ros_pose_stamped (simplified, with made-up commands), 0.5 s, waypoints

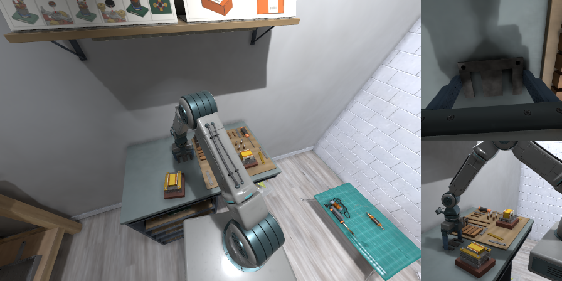R 564 213 15, 0 0 -100, 15 -99 0, 96. Base. Camera 3 137 748, 67 -11 -73, -17 -99 0
pose: {position: {x: 0.5636, y: 0.2125, z: 0.0150}, orientation: {x: -0.997, y: -0.074, z: 0.001, w: 0.001}}
gripper: {position: 0.0958}
base: {forward: 0.0000, left: 0.0000, turn_left: 0.000}

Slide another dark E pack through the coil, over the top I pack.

pose: {position: {x: 0.5600, y: 0.1320, z: 0.0550}, orientation: {x: -0.997, y: -0.075, z: -0.001, w: 0.003}}
gripper: {position: 0.0940}
base: {forward: -0.0003, left: 0.0000, turn_left: -0.001}
